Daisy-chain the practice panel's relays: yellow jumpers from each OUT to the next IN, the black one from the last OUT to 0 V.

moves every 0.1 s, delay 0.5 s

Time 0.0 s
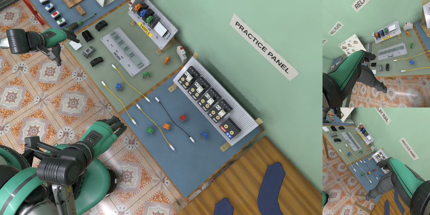C573 R451672277500600500547500588096t515488623i521606624m504606625r487607622l472604602e439676189 L403698368500600499453499412096t515512623i521394624m504394625r487393622l472396602e312681350

hold
Rm500498500
Ri498500500m500481499r500489501l500498501
Ri496500500m500456485r500458494l502476507
Ri495500500m502445462r502437467l506446496
Rm502460457r503450448l507440468
Ri498500500m502483470l505463455
Rr501497480l501490465
Rm500499494l500500486
Rm500500495r500501495l500501494
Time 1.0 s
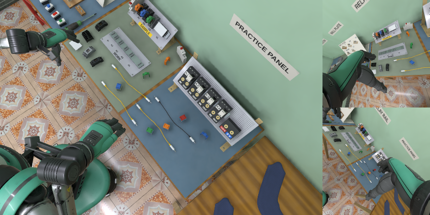C573 R451672277500600499547500588080t515488623i517606624m504560608r488561613l474576609e439676189 L403698368500600499453499412096t515512623i521394624m504394625r487393622l472396602e312681350

Lm500502500
Rr500500498 Li498500500m500519499r500511501l500502501
Rr500500499 Li496500500m500544485r500542494l502524507
Li495500500m502555462r502563467l506554496
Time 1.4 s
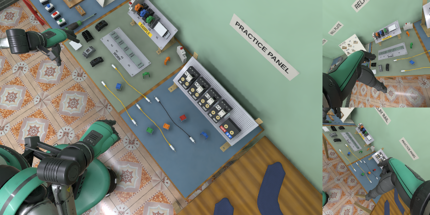C573 R451672277500600499547500588071t515488623i515605624m506543578r490539570l478539563e439676189 L403698368500600499453499412096t515512623i521394624m504394625r487393622l472396602e312681350

Lm502540457r503550448l507560468
Li498500500m502517470l505537455
Ll501510465
Lm500501494l500500486
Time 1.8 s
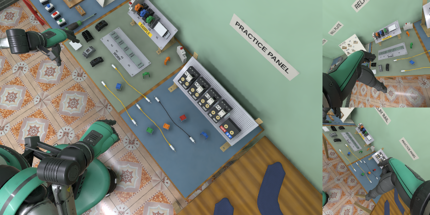C573 R451672277500600499547500588072t515488623i515606624m506543574r490540567l479539560e439676189 L403698368500600499453499412091t515512623i519394624m504417622r487411622l472403606e312681350

Lm500500495r500499495l500499494
hold
L502502498497500498500r500500498
L506504494493501495500r500500499
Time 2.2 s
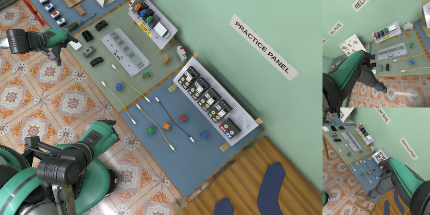C573 R451672277500600499547500588072t515488623i515606624m506543574r490540566l478539560e439676189 L403698368500600499453499412071t515512623i515395624m506457579r490461571l479462566e312681350

L509507490489501491500e495507504
L512508486484501487500e493508505
L514507483479500484500e491514507
L516503479473499481500e490516507
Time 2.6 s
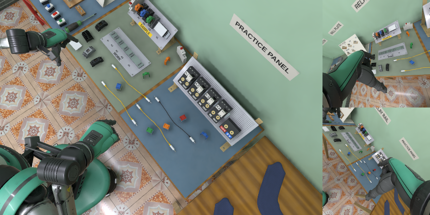C573 R451672277500600500547500588072t515488623i515606624m506543574r490540566l478539560e439676189 L403698368501600498453498412072t515512623i515394624m506457574r490460567l479461560e312682350

L516500476468497479500e488521508
L516486475463496476500e485520507
R499501499 L512482478456494475500e483526508
L508469484451491475500e481527507
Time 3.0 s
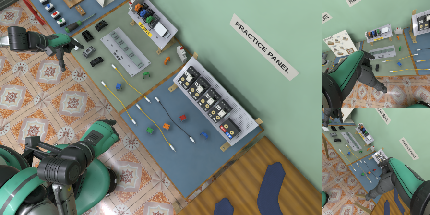C573 R451672277500600500547500588072t515488623i515606624m506543574r490540566l478539560e439676189 L409701361519595475450487414072t515512623i515394624m506457574r490460566l479461560e309686353

L502460495445489475500e478530505
L495452509440488475500e478529504
L486448527436487476500e476529502
L477453546432486478500e473532500
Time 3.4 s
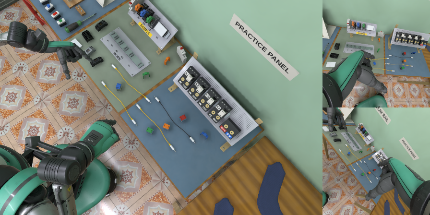C573 R451672277500600500547500588072t515488623i515606624m506543574r490540566l478539560e439676189 L417696349548558434446460426072t515512623i515394624m506457574r490460566l479461560e303695356

L467460565429486478500e472531497
L458474579427487479500e470531494
L450491590426488479500e470528492
L444513594426488479500e470526490
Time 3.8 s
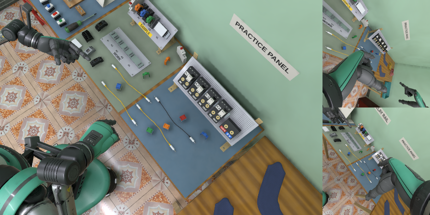C573 R451672277500600499547501588072t515488623i515606624m506543574r490540566l478539560e439676189 L416673353568472432437431465072t515512623i515394624m506457574r490460566l479461560e293707358

L439533591427488479500
L434550585428488478500
L428560576429486476500
L422563565432484473500
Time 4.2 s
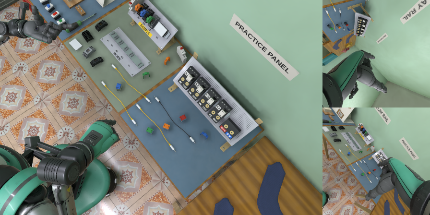C573 R451672277500600500547500588072t515488623i515606624m506543574r490540566l478539560e439676189 L399660388556418512418447522072t515512623i515394624m506457574r490460566l479461560e281719356

L420563549436483471500
L424562533441483471500
L432557517446482472500
L441551503452482475500
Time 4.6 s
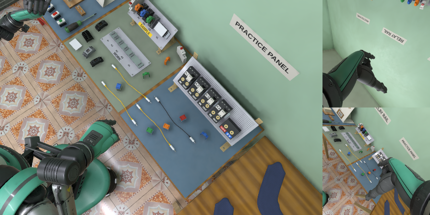C573 R451672277500600500547500588072t515488623i515606624m506543574r490540566l478539560e439676189 L369681428524465591405510529072t515512623i515394624m506457574r490460566l479461560e267727350

L450544493457483478500
L458536488462484480500
L466529485468485483500
L474522484473488487500
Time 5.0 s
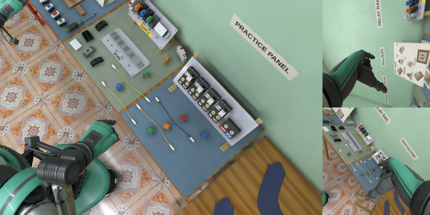C573 R450672277500600500547500588072t515488623i515606624m506543574r490540566l478539560e439676189 L336711444504546589419554475072t515512623i515394624m506457574r490460566l479461560e255729344

L480516484478490491500
L486511487483492493500
L491507490489494495500e497501498
L495503494494497498500
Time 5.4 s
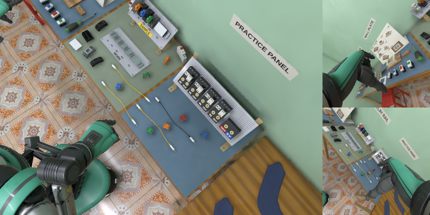C573 R451672277500600500547500588072t515488623i515606624m506543574r490540566l478539560e439676189 L318729438508585551447547429072t515512623i515394624m506457574r490460566l479461560e246728339

L498501498
hold
L500500500500500500500
L500500500
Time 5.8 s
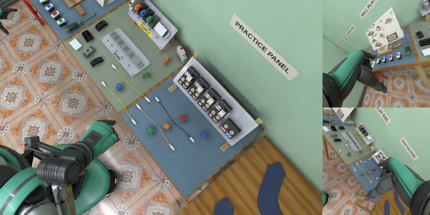C573 R451672277500600500547500588072t515488623i515606624m506543574r490540566l478539560e439676189 L312734431514595529462532414072t515512623i515394624m506457574r490460566l479461560e243727337

hold
R501501501500501501500
R505504501501502502500
R510508502502504504500
R515512504502507506500
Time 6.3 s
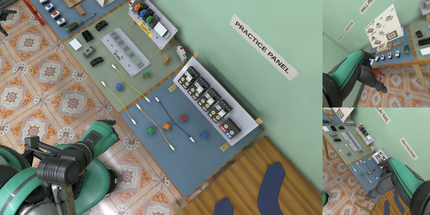C573 R451672277500600499547500588072t515488623i515606624m506543574r490540566l478539560e439676189 L311735431514595527462531413072t515512623i515394624m506457574r490460566l479461560e243727337

R519517506502509508500e512517506
R522522509503511509500e516524509
R524528513503513511500e517527512
R523534518502515512500e518530516
R521540523501515513500e518532520
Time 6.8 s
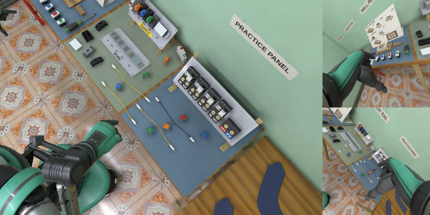C573 R453674278495600501551501586072t515488623i515606624m506543574r490540566l478539560e441679190 L311735431514595527462531413072t515512623i515394624m506457574r490460566l479461560e243727337

R518544529501515513500e518533524
R513548536500516513500e517536530
R506551543499516512500e515536536
R498551549498516511500e512534542
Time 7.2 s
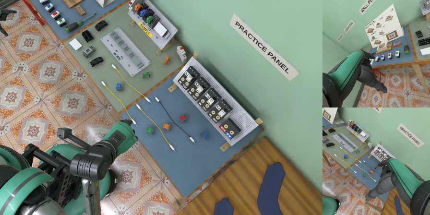C573 R462685283481598508565507576072t515488623i515606624m506543574r490540566l478539560e448691195 L311735431514595527462531413072t515512623i515394624m506457574r490460566l479461560e243727337

R489551555497515509500e509534548
R480548559497514506500e504530551
R471545561497513504500e500526554
R462540562498513501500e495522556
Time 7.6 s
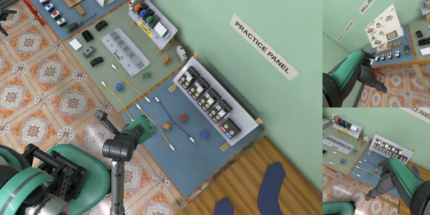C573 R469704297464592515578521559072t515488623i515606624m506543574r490540566l478539560e455706208 L311734431514595527462531413072t515512623i515394624m506457574r490460566l479461560e243726337

R455534562499512498500e490518558
R448526559501510495500e485513558
R442520555503509493500e481509556
R439514551505507491500e478505554
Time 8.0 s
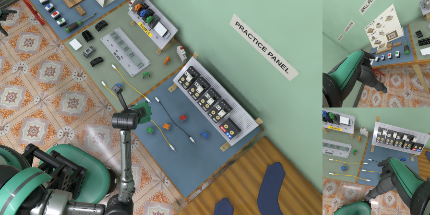C573 R463726321456588520585534540072t515488623i515606624m506543574r490540566l478539560e458719230 L311735431514595527462531413072t515512623i515394624m506457574r490460566l479461560e243727337

R437507546508506490500e475502550
R437502539510505490500e473499545
R438497533512504490500e472496540
R441494527513502490500e472494536
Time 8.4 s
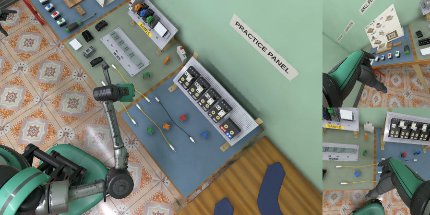C573 R443740348463589526592531525072t515488623i515606624m506543574r490540566l478539560e452725256 L311735431514595527462531413072t515512623i515394624m506457574r490460566l479461560e243727337

R444492521513501491500e473494531
R449491516513501493500e475494526
R456491512512500494500e478493521
R463491509511499495500e481494516
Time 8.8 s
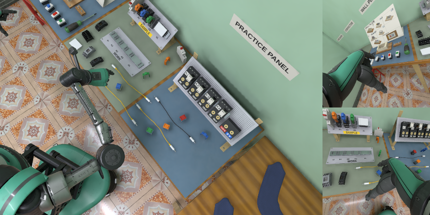C573 R416743367478590539597515519072t515488623i515606624m506543574r490540566l478539560e440725276 L311735431514595527462531413072t515512623i515394624m506457574r490460566l479461560e243727337

R470492506509499497500e485495512
R478494503507499498500e489497508
R487497502504499498500e494498504
R494499500
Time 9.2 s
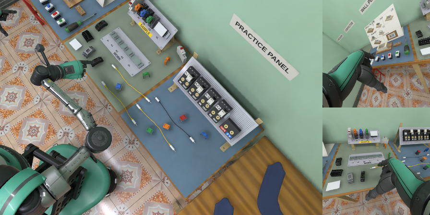C573 R393739377490582556598499518072t515488623i515606624m506543574r490540566l478539560e429722288 L311735431514595527462531413072t515512623i515394624m506457574r490460566l479461560e243727337

hold
hold
hold
B501499499
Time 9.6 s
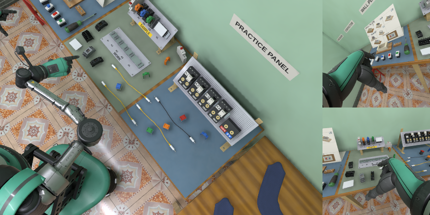C573 R382736380494576565598492519072t515488623i515606624m506543574r490540566l478539560e424720292 L311735431514595527462531413072t515512623i515394624m506457574r490460566l479461560e243727337

B503492492
B507480481
B511467469
R508500499 B514456459
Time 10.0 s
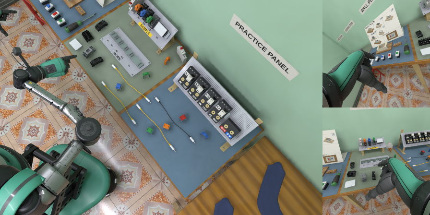C573 R381736380494575565598491519072t515488623i515606624m506543574r490540566l478539560e424720292 L311735431514595527462531413072t515512623i515394624m506457574r490460566l479461560e243727337

B516448451
B518443446
B518441444
B517442445
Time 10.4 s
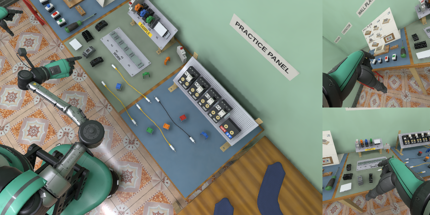C573 R394736376498576565599490514072t515488623i515606624m506543574r490540566l478539560e434720286 L328735430516595526458531415072t515512623i515394624m506457574r490460566l479461560e256727340

B517445448
B515452454
B513461462
B509472473
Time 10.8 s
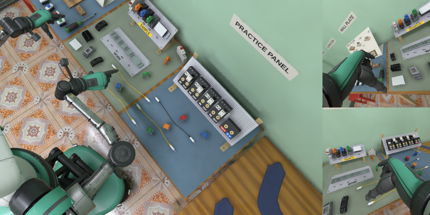C573 R441736358508576565600491498072t515488623i515606624m506543574r490540566l479539560e464720263 L383735423520595524445531422072t515512623i515394624m506457574r490460566l479461560e296727345

B505484485
hold
hold
hold
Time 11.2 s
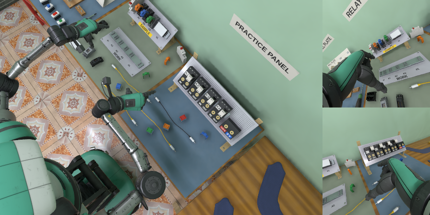C573 R478736336516575564598492485072t515488623i515606624m506543574r490540566l478539560e487720239 L430735408522595521434530431072t515512623i515394624m506457574r490460566l479461560e332727344

L500500500
hold
hold
hold
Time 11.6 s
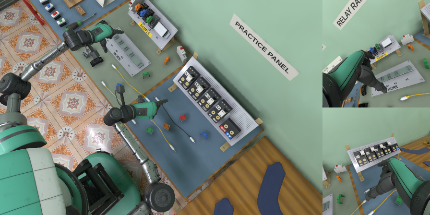C573 R483736332518575563598491482072t515488623i515606624m506543574r490540566l478539560e491720235 L437735405523595520433531433072t515512623i515394624m506457574r490460566l479461560e339727343

hold
hold
hold
R500501499t500505501i500496501 L500501499t500495501i500504501
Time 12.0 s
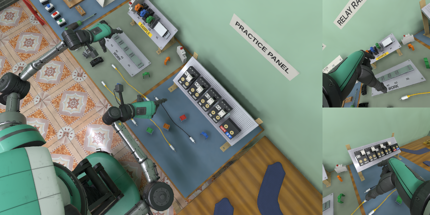C573 R483736332518575563598491482072t515488623i515606624m506543574r490540566l478539560e491720235 L437735405523595520433531433072t515512623i515394624m506457574r490460566l479461560e339727343

R500502499t500510502i500490502 L498504498499500501500t500490502i500510502
R499504499499500501500t500511501i500489501 L497508498498500503500t500489501i500511501
R498505499t500511500i500487496 L496511497497500504500t500489500i500513496
R498506499499500501500t500510494i500489491 L495513496496500504500t500490494i500511491
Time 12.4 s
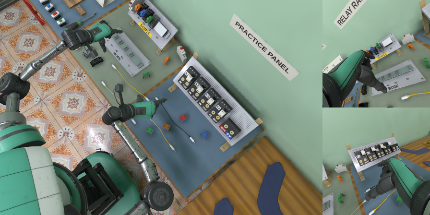C573 R483736332518575563598491482072t515488623i515606624m506543574r490540566l478539560e491720235 L437735405523595520433531433072t515512623i515394624m506457574r490460566l479461560e339727343

R499507499499500501500t500511488i500488484 L495513495496500504500t500489488i500512484
R499507499499500502500t501511483i501489486 L495513496497501504500t501489483i501511486
R499506498t501510487i501490492 L495514496497501504500t501490487i501510492
R498506498499501501500t501512493i501490498 L495514496496500505500t501488493i501510498
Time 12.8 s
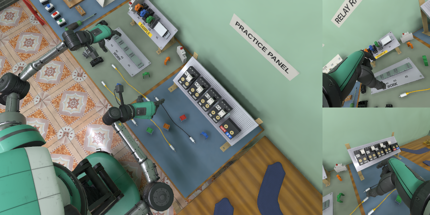C573 R483738332518576562598492482052t515500625i515591625m506543574r490540566l478539560e491721235 L436738404520596518432527432052t515500625i515409625m506457574r490460566l479461560e338727343

R498507499499501501500t501510498i501495500 L495514496496500504500t501490498i501505500
R498507499499500502500t501510500i501495500 L496513496497500503500t501490500i501505500
R499507499t500503500i500498499 L496514497498500503500t500497500i500502499
R499506499499500501500t499504498i501490496m500500498r500500498l500500498 L498515497t499496498i501510496m500500498r500500498l500500498
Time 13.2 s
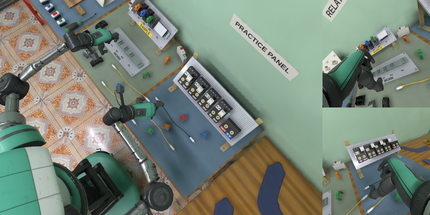C573 R482741331516577561598494482029t517515609i516575608m506543574r490540566l478539560e490722234 L433744402514598512430519431029t517485609i516425608m506457574r490460566l479461560e337727342

R499507498498500501500t499497499i500497500m500501500r499500500l501500500 L498515498499500502500t499503499i500503500m500499500r499500500l501500500
R498507498498500501500t500501500m500500501r500500501 L498515498t500499500m500500501r500500501
R498507499499500502500t501505498i501495499m501500500r500501500l501500500 L498515498499500501500t501495499i501504499m501500500r500499500l501500500
R498507499t501500500i500501500m500500501r500501500l500500501 L498515498499500501500t502486495i503513494m500500497r500500497l500500497
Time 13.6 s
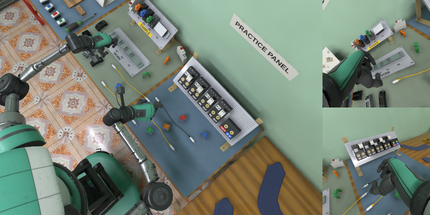C573 R481744331515578560598496482014t517527607i517568608m506543574r490540566l478539560e490724234 L431750400509599508429512431014t517473607i517432608m506457574r490460566l479461560e337727342

R499506498499500501500t501500501 L498515499499500501500t501500500i500500501m500500501r499500500l499500500
R499506498499501501500e500499500 L499515499499500501500t500504502i498493503m500500502r500500501l500500501
R499507499499501502500t500500501r500499500 L499515498499500501500m500500502
R498507499l500500499 L498515498499500501500
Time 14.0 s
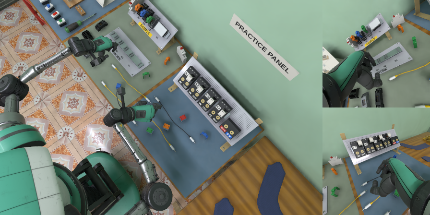C573 R481747330513580559598497482010t517528606i518564607m506543574r490540566l479539559e489726234 L430757400507600507429509430010t517472606i518436607m506457574r490460566l479461559e336728341

R498506499499500501500 L498514499499500501500
R499504499 L499509499
R500502499499500501500 L499506499500501501500
R500501499
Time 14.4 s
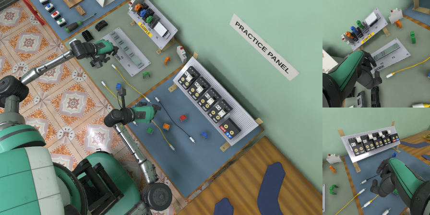C573 R480750330512581557598499481011t518528607i518566607m506544575r490541566l479539560e489726234 L430764399505600505429507430010t518471606i518435608m506457574r490460566l479461559e336730340

hold
hold
hold
L500505499
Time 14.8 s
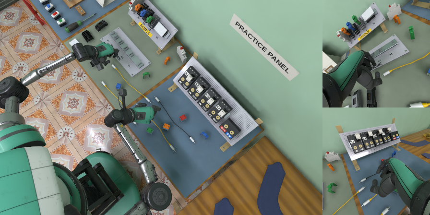C573 R480752329511582556598500481011t518528607i518566607m506544575r490540566l478539559e489727234 L429769399504600504428506431011t518471606i517434608m506457574r490460566l479461559e335731340

L499511499499499500500
L498517499
L498519499
L498520498
L499517499
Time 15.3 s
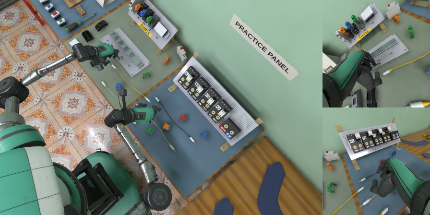C573 R480752329511582556598500481011t518528607i518566607m506544575r490540566l478539559e489727233 L429770398504600504428505431011t518471606i517434608m506457574r490460566l479461559e335731340

L500514500
L500511500
L500508500
L500504500
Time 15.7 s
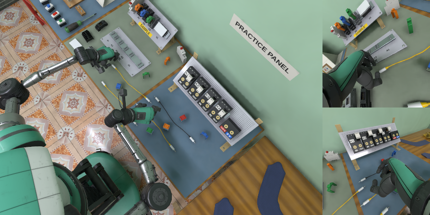C573 R480752329511582556598500481011t518528607i518566607m506544575r490540566l478539559e489727234 L428778398503600503429505430011t518471606i517434608m506457574r490460566l479461559e335733339

L500504500
Lt500501501
hold
hold
